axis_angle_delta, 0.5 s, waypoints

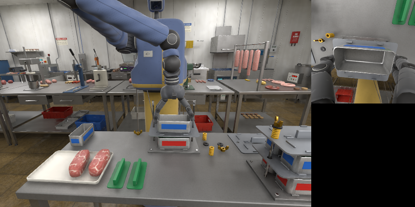R 541 141 172, -7 4 -100, 8 -100 -5, 152, tips 0 -90 177, 15 89 178, -15 89 177. Base. Camera 1257 167 485, -94 -15 -31, -15 99 -2

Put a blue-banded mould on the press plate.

position: -0.1 0.0 -0.5; rotation: 0.14 -0.99 0.00 2.8; gripper: 14.1; thumb: 0.0 2.6 0.7; index: 0.0 -2.0 0.6; middle: 0.0 -1.9 0.5
base: 0.0 0.0 0.0
